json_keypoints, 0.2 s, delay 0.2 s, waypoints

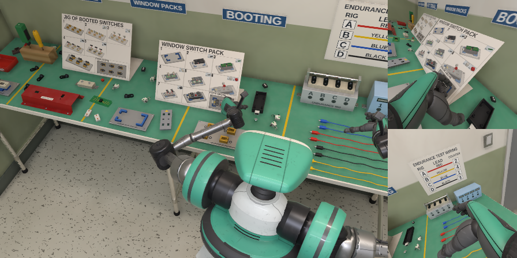R 541 -167 298, 30 76 -58, 93 -36 0, 96, tips 15 -12 123, 21 106 124, 4 106 125, -13 107 122, -28 104 102. L 602 346 105, 81 -9 -58, -12 -99 0, 50, tips 15 -2 124, 15 -91 125, 6 -44 75, -10 -40 66, -21 -39 59. Base. Camera -519 -198 1338, 54 39 -75, 53 -85 -6
{"right": {"points": [505.7, -258.7, 367.9, 487.1, -146.3, 298.7, 595.1, -188.6, 298.3], "thumb": [15.0, -12.1, 123.1], "index": [21.1, 105.7, 124.2], "middle": [4.0, 106.4, 125.3], "ring": [-12.5, 106.8, 121.6], "little": [-28.1, 104.4, 102.2]}, "left": {"points": [505.2, 357.1, 174.6, 597.9, 311.0, 104.5, 606.1, 381.0, 104.7], "thumb": [15.4, -2.0, 124.3], "index": [14.7, -91.4, 125.4], "middle": [6.2, -43.6, 74.6], "ring": [-9.7, -40.3, 66.4], "little": [-21.1, -38.9, 59.1]}, "base": [0.0, 0.0, 0.000]}

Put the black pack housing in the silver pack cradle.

{"right": {"points": [505.4, -255.9, 368.6, 486.9, -143.7, 299.1, 594.9, -186.0, 298.9], "thumb": [14.9, -12.0, 123.1], "index": [21.1, 105.6, 124.2], "middle": [3.9, 106.3, 125.3], "ring": [-12.6, 106.7, 121.6], "little": [-28.1, 104.3, 102.2]}, "left": {"points": [504.5, 360.1, 173.4, 597.0, 313.2, 103.6, 605.8, 382.7, 103.7], "thumb": [15.3, -1.9, 124.2], "middle": [5.9, -43.6, 74.1], "ring": [-9.8, -40.7, 66.2], "little": [-20.7, -38.8, 60.0]}, "base": [-0.6, -34.7, -0.032]}
